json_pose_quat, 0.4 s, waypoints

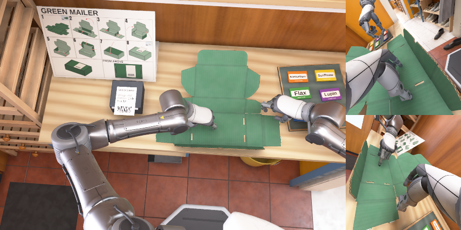R 559 -181 84, 10 21 -97, 48 84 23, 19, tips 16 26 122, 17 75 123, 7 47 80, -11 43 71. L 508 68 17, -4 -1 -100, -8 100 0, 59, tips 10 1 134, 14 -102 136, 7 -47 79, -11 -44 70. Base. Camera 128 144 1246, 33 3 -94, 7 -100 -1
{"right": {"position": [0.559, -0.181, 0.084], "rotation": [0.021, 0.254, 0.960, 0.115], "gripper": 0.019, "thumb": [0.016, 0.026, 0.122], "index": [0.017, 0.075, 0.123], "middle": [0.007, 0.047, 0.080], "ring": [-0.011, 0.043, 0.071]}, "left": {"position": [0.508, 0.068, 0.017], "rotation": [0.022, 0.041, -0.999, 0.003], "gripper": 0.059, "thumb": [0.010, 0.001, 0.134], "index": [0.014, -0.102, 0.136], "middle": [0.007, -0.047, 0.079], "ring": [-0.011, -0.044, 0.070]}, "base": [0.000, 0.000, 0.000]}

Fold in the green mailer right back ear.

{"right": {"position": [0.616, -0.245, 0.084], "rotation": [0.009, 0.068, 0.987, 0.144], "index": [0.017, 0.074, 0.123], "ring": [-0.011, 0.043, 0.070]}, "left": {"position": [0.506, 0.071, 0.003], "rotation": [0.025, 0.036, -0.999, -0.005], "gripper": 0.060, "index": [0.016, -0.103, 0.136], "middle": [0.007, -0.047, 0.078], "ring": [-0.011, -0.043, 0.069]}}
